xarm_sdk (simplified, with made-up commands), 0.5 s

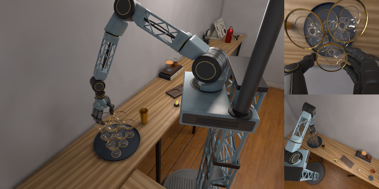R 683 -16 229, -1 0 -100, 43 90 0, 88, tips 0 -58 176, 30 47 178, 0 54 178, -30 44 178. Camera 172 817 1072, 22 -79 -58, -97 -24 -5
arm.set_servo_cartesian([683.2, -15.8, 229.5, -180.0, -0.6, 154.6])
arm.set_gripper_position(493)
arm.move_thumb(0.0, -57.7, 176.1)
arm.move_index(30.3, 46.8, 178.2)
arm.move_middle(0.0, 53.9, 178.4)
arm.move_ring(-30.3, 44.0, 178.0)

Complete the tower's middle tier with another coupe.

arm.set_servo_cartesian([683.2, -15.9, 226.2, -180.0, -0.5, 154.6])
arm.set_gripper_position(515)
arm.move_thumb(0.0, -59.8, 176.0)
arm.move_index(30.3, 49.6, 178.2)
arm.move_middle(0.0, 56.1, 178.4)
arm.move_ring(-30.3, 46.2, 178.0)
